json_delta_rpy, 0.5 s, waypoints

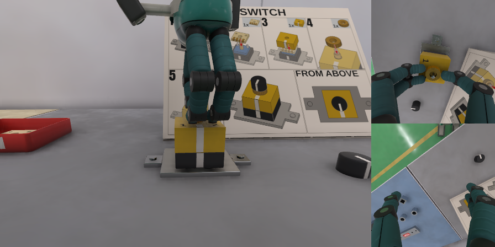R 489 -235 176, 0 0 -100, 0 100 0, 126, tips 0 -75 146, 12 74 147, -12 74 147. L 368 125 58, 0 0 -100, 81 59 0, 27, tips 0 23 130, 12 -21 131, -12 -21 131. Base. Camera 172 42 106, 86 44 -24, 45 -89 0

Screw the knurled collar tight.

{"right": {"position": {"x": 0.0, "y": 0.2, "z": -0.3}}, "left": {"position": {"x": 0.0, "y": 0.2, "z": -0.5}, "rotation": {"roll": -0.1, "pitch": 0.0, "yaw": 39.6}, "thumb": {"thumb_x": 0.0, "thumb_y": -0.1, "thumb_z": 0.0}, "index": {"index_x": 0.0, "index_y": -0.1, "index_z": -0.1}, "middle": {"middle_x": 0.0, "middle_y": -0.5, "middle_z": -0.1}}, "base": {"forward": 0.1, "left": -0.2, "turn_left": 0.0}}
